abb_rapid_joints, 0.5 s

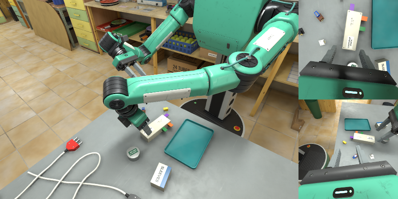R joints 45 19 -22 93 -90 97 -64, 601 -67 152, -14 82 -55, 93 30 21, 45. L joints 83 7 -77 39 -94 108 -146, 735 106 80, -32 -1 -95, -2 100 0, 68. Torso joints 574. Camera 942 447 560, -44 -60 -67, -77 64 -6
T_ROB_R: MoveAbsJ [44.9,18.7,-22.2,93.5,-90.3,97.0,-64.1], vmax, fine, tool0;
T_ROB_R: g_MoveTo 45.1;
T_ROB_L: MoveAbsJ [83.2,7.1,-77.0,38.7,-93.7,107.6,-146.2], vmax, fine, tool0;
T_ROB_L: g_MoveTo 67.6;
Set_torso [574.2];

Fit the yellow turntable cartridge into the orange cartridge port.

T_ROB_L: MoveAbsJ [79.6,10.2,-77.4,45.0,-93.9,105.0,-143.1], vmax, fine, tool0;
